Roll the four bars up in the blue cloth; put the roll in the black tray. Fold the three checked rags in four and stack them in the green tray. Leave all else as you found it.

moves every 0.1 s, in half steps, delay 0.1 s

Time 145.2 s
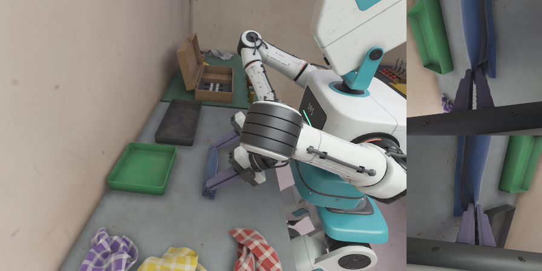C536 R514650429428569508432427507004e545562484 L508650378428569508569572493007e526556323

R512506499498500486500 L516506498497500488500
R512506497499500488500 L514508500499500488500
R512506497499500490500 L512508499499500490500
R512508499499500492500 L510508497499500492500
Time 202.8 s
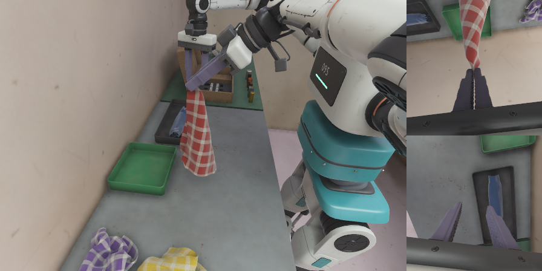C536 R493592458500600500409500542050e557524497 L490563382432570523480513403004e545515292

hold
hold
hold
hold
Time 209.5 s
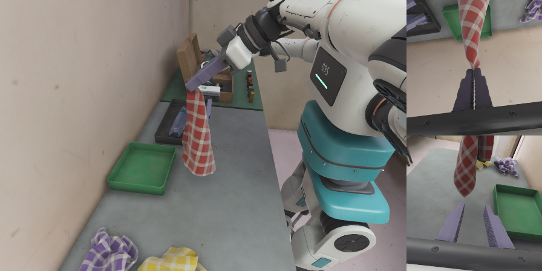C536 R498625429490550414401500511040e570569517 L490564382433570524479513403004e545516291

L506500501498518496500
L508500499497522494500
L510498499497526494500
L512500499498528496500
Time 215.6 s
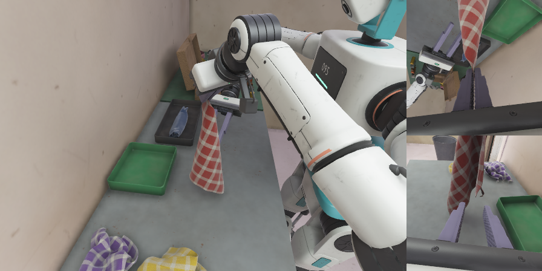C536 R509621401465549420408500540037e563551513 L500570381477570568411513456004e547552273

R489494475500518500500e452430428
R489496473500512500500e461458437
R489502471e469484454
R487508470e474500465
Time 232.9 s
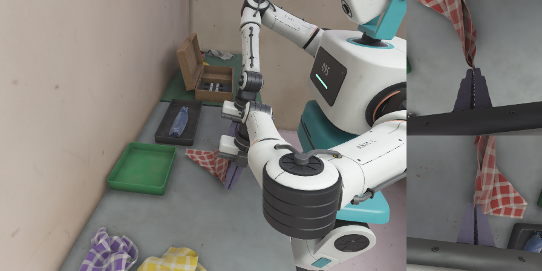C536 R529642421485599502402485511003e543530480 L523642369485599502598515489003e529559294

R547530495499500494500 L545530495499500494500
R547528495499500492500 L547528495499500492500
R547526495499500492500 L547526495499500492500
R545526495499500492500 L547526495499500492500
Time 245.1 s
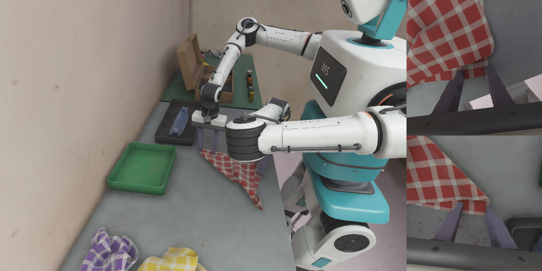C536 R507660434500600500404500528046e541551487 L560659409500600500538500592044e523577346

R500504500
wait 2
R500504500500500500495 L500504500500500500495
hold
L498504498
hold
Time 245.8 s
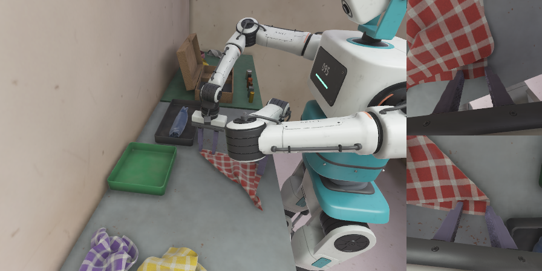C536 R507660434500600500404500528046e541551487 L560660409500600500538500592039e523577346

hold
hold
R502504500500500500497 L498504498500500500497
hold
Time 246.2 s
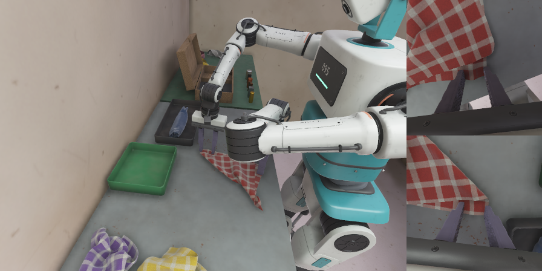C536 R507660434500600500404500528041e541551487 L560660409500600500538500592039e523577346

hold
hold
R502504500500500500496 L498504498500500500497
hold
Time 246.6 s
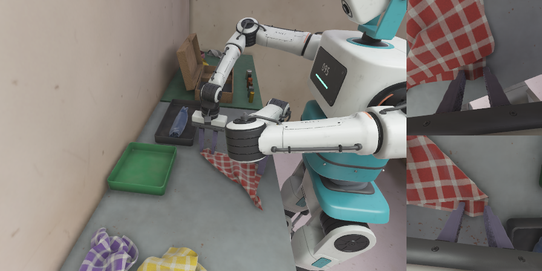C536 R507660434500600500404500528035e541551487 L560660409500600500538500592034e523577345

R502504500
hold
R502504500500500500497 L498504498500500500496
hold
R502504500 L498504498
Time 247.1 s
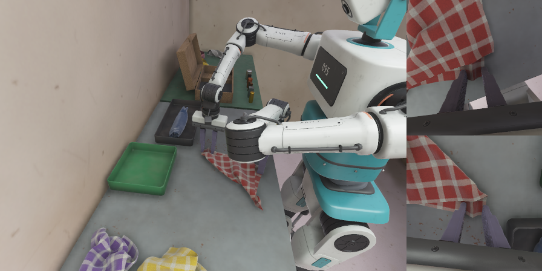C536 R508660434500600500404500528032e542551487 L559660409499600501538500592030e523577345

hold
R502504500500500498496 L498504498498500500497
hold
hold
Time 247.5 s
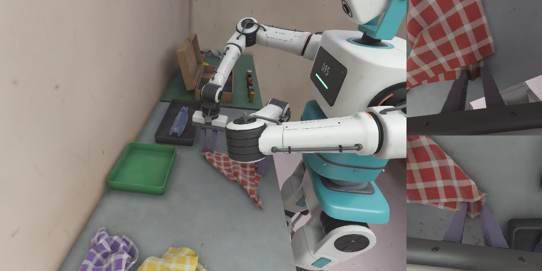C536 R508660434500600500404500528028e542551487 L559660409500600500538500593027e523577345

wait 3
R502504500500500500494 L500504498500500498494
hold
L498502498
hold
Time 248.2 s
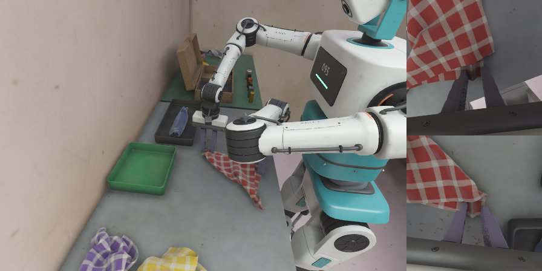C536 R508660434500600500404500528027e542551487 L559660409500600500538500593025e523577345

hold
hold
R502504500500500500494 L500502498500502500495
R504502500
R504502500500502500494 L498502498500500500495
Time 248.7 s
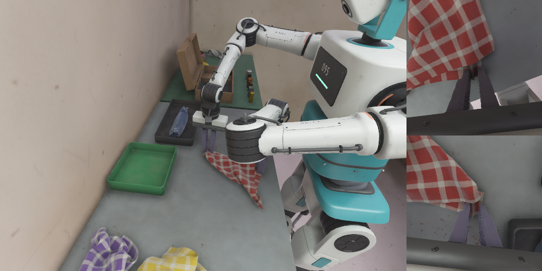C536 R508660434500600500404500528017e542551487 L559660408500600500538500592016e522577344

R506502499
R506502499500500500494 L500502498500500500495
R506502501500500500494 L500502498500500500495
R504502500
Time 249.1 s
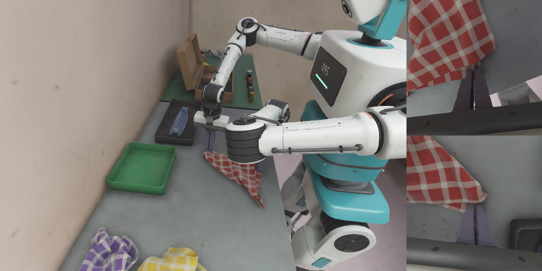C536 R509660433500600500404500528003e542551488 L559660408500600500538500592003e522577344

hold
hold
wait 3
R500494498 L500492498
R498482496 L498482496
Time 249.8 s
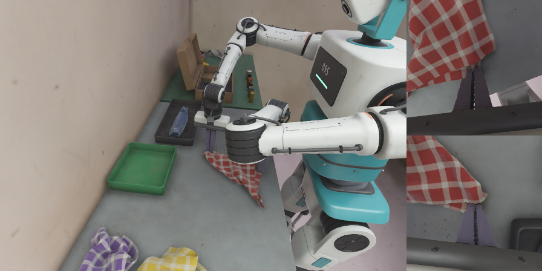C536 R510660434500600500404500528003e542551488 L559660408500600501538500592003e522576344

R497464494 L495464493
R495450489 L493450491
R494440485 L491440489
R494434485e504464496 L489436489
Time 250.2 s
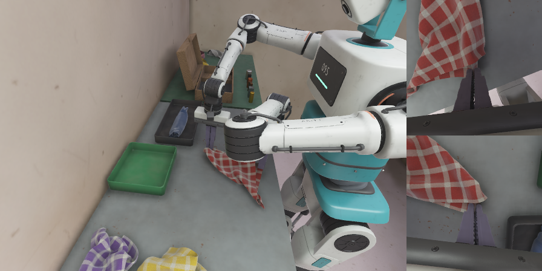C536 R509653432500600500404500528003e542547488 L558652407500600501538499592003e521573342

R494434485e505460494 L489436487
R494436485 L489436487
R491438489500502500500 L483438486498504500500
R491438493500506500500 L480440484498508500500
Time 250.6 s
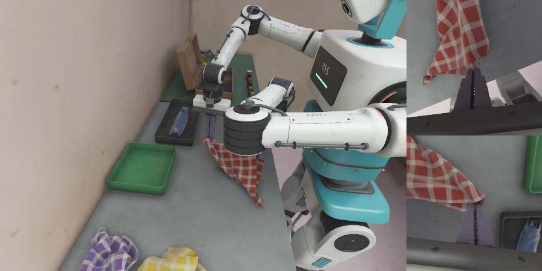C536 R508638429500600500404500528003e544540487 L556638404500600501538499592003e520564338

R488438497500514498500 L474438477500512500500
R488434501500520498500e510466497 L471434471500518500500
R490434503500524500500 L463434468500524500500
R487434505500526500500 L459434467500526500500
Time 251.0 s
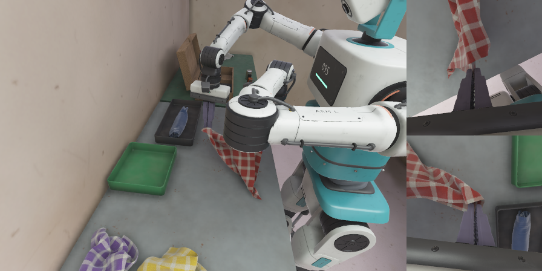C536 R506625428500600500407500537003e545533487 L550624399500600501547500588003e519556330

R489438507500528500500 L456438465498528500500
R489442507500530500500 L452442464498530500500
R489448507500530500500e511472495 L451448468500530500500
R491456505500528498500 L451454470500530500500
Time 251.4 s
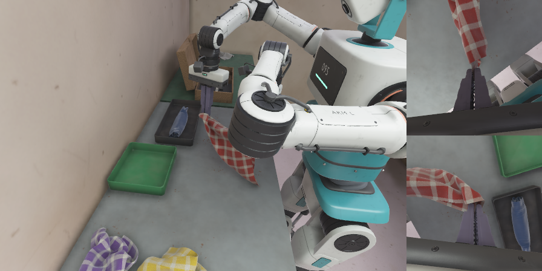C536 R503611429500600500417500556003e548528488 L541611392500600500564500577003e520550319

R491462505502528498500 L447462470498530500500
R490464503500530500500 L443466471498530500500
R488466503500532500500 L437468473500532502500
R488468503500534500500 L430468474500534502500e511476475
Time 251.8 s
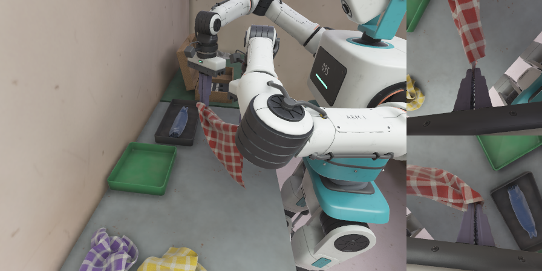C536 R501602430500600500431500573003e550523486 L529602385501600500580499560003e522548311

R488470503502536500500 L424468473500538500500e513466477
R488472501500538500500 L422470475500538500500e509474487
R488472497500538500500 L422474479500538502500e504486496
R491474495500538500500 L424474481500538502500e504478502
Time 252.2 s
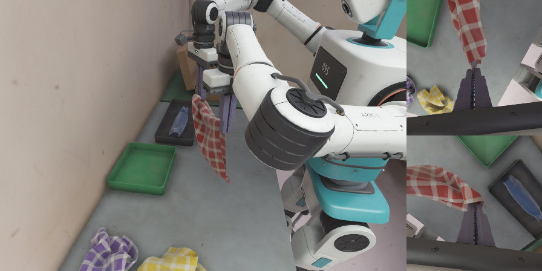C536 R498595431500600500454500589003e550520484 L513595379501600500593499537003e525543307

R491478495500534500500 L427476486500536502500e503476506
R491480493500530500500 L433478490500532502500
R493482493500528500500 L443484492500528502500
R495486493500524500500e502486486 L452486495500524502500
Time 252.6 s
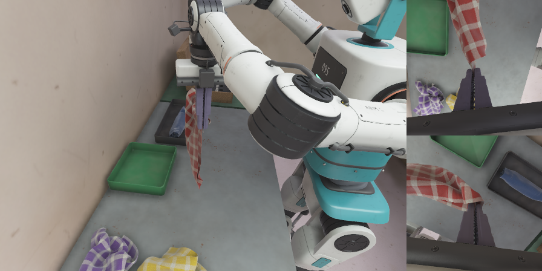C536 R496590429500600500478500598003e551517481 L498590376501600500599499511003e525539308

R496490496500516500500 L466490496500516500500
R496494498500508500500 L478494498500510500500e501490506
R498498498500504500500
L498500502500502502500
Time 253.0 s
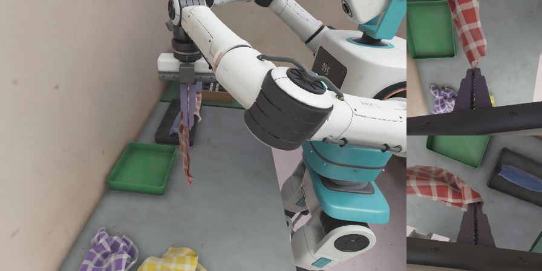C536 R495587428500600500491500600003e551515479 L490587375501600500600499498003e524538311

L500500502
hold
hold
hold
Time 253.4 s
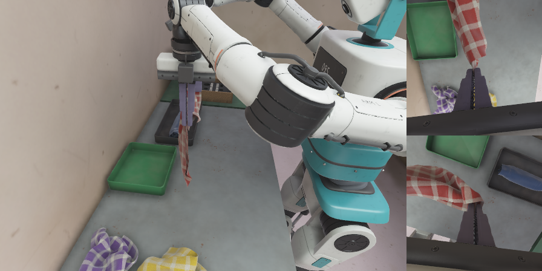C536 R495587428500600500492500600003e551515478 L489587375500600500600500497003e524537311

hold
hold
R490470501 L490472501e503480510
R482444502 L482444502e508456521
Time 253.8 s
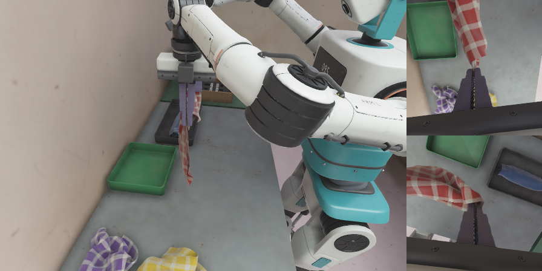C536 R495587428500600500492500600003e551515478 L489587375500600500600500497003e524537311

R488440501 L488438501e512452517
R514464500501500494500 L514464498499500494500e511464509
R600542489496500461500e496518518 L600544489496500461500e502508482
R679614480492500429500e480552536 L679612480492500429500e490558465
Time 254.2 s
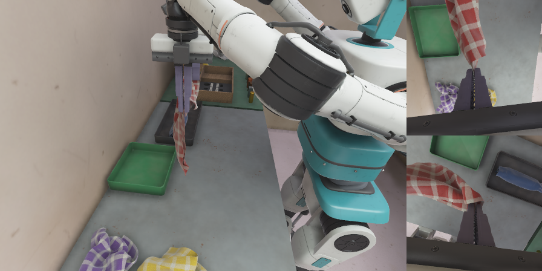C536 R494577428502600500492500600003e551513475 L488577375502600500600498497003e526529314

R671606483491500419500e467570525 L671604479491500420500e486562480
R620558489492500427500 L620558485492500427500e485548506
R571522494494500447500 L571522494494498445500e488528519
R539508496496500467500 L537508496496500465500e494510515
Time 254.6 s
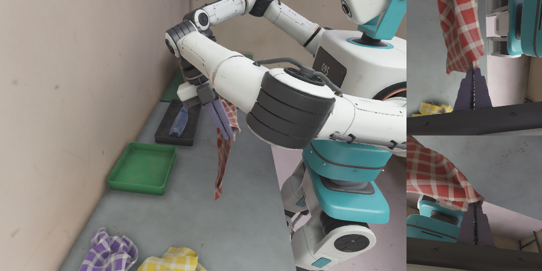C536 R526595425552586494494510599003e545525480 L520595372551586494586449499003e524539311

R516500498498500484500 L516500498
L506500499500500496500
hold
hold
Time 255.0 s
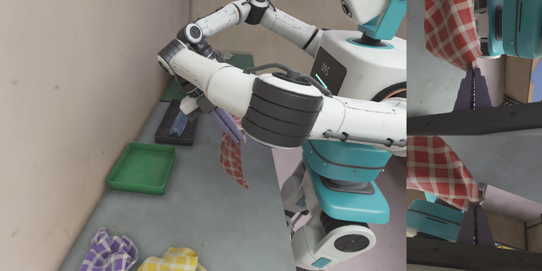C536 R531596424564576493496513599003e543530478 L525596371564577493577436500003e523540313

hold
hold
hold
hold
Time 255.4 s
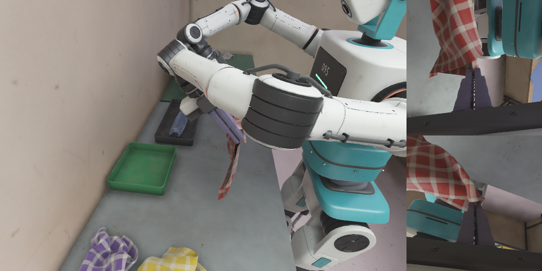C536 R531596424564576493496513599003e543530478 L525596371564577493577436499003e523541313

hold
hold
hold
hold
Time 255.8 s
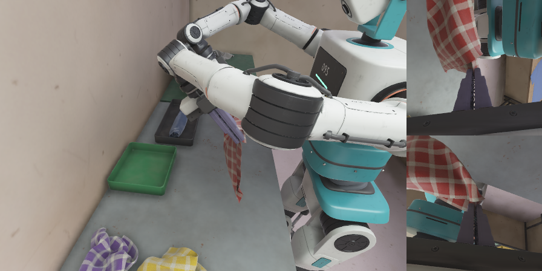C536 R531596424564576493496513599003e543530478 L525596371564577493577436500003e523541313

hold
hold
hold
hold
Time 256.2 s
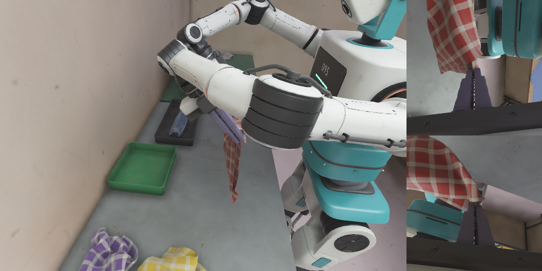C536 R531596424564576493496513599003e543530478 L525596371564577493577436500003e523541313

hold
hold
hold
hold
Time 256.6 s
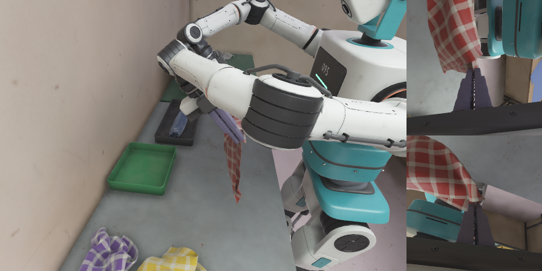C536 R531596424564576493496513599003e543530478 L525596371564577493577436500003e523541313

hold
hold
hold
hold
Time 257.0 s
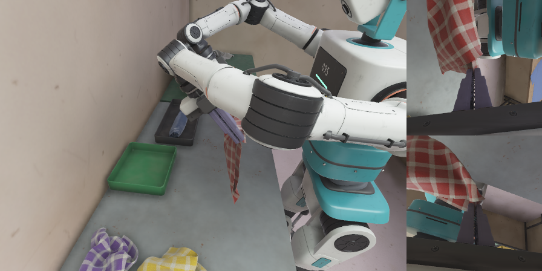C536 R531596424564576493496513599003e543530478 L525596371564577493577436500003e523541313

hold
hold
hold
hold
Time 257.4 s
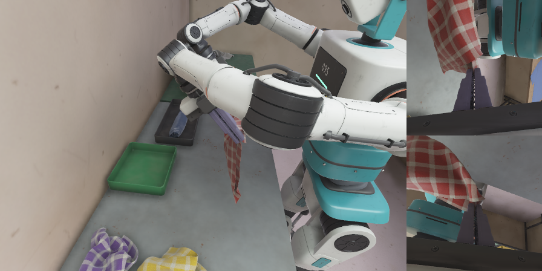C536 R531596424564576493496513599003e543530478 L525596371564577493577436500003e523541313

hold
R498506498498502504500 L498494502498500502500
R494514495495504508500 L494488503498500504500
R489522493489504511500 L489480505499500508500
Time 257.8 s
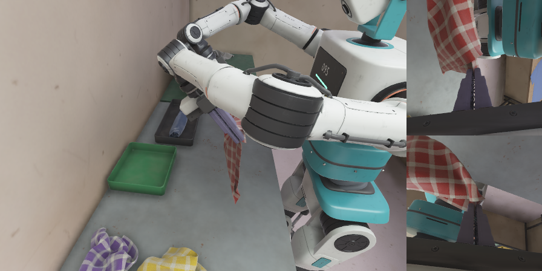C536 R531596424563577492496513599003e543530479 L525596371564577493577436500003e523540313

R485530488484506514500 L487474505499502512500
R482538484480508520500 L485468506498502516500e509458511
R478540481475510523500 L483462508496502518500e514444516
R476540479475510523500 L481460510496502518500e514450518
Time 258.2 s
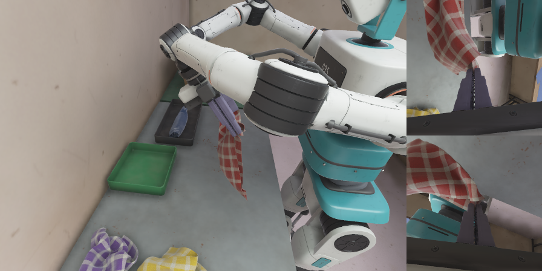C536 R528603421554582481499524597003e545532485 L522590372557582491582443500003e524535315

R476540477475510523500 L481462510496502518500
R477534475473510523500 L481466508496502518500
R479528475473510521500 L483468510496502518500e514462518
R479520472475510521500 L485472512494502517500e517456524
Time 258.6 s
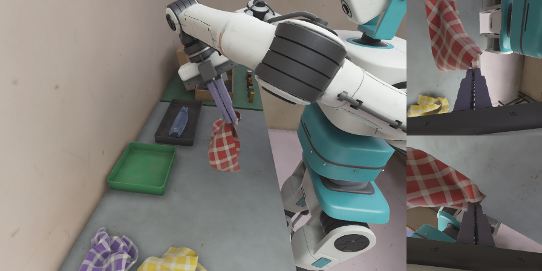C536 R523611417537584461500542591003e549537495 L518582374545588488589455500003e527526318

R480516466475510521500 L485476512494502517500e517460526
R477514457473510521500 L482476514494504517500
R477514451472510521500e512530521 L482476514492504517500
R477514449470510521500e510532519 L484476516490504519500e518466536
